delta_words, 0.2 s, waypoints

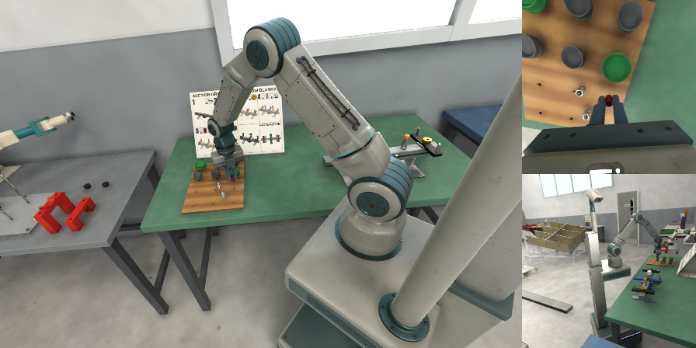R -169 594 726, 0 100 0, 94 0 35, 13. Base. Camera 1451, -6 63 77, 100 9 0

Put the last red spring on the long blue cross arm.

R right 28 up 42 away 14 tipaway 0 close 13 B500500500
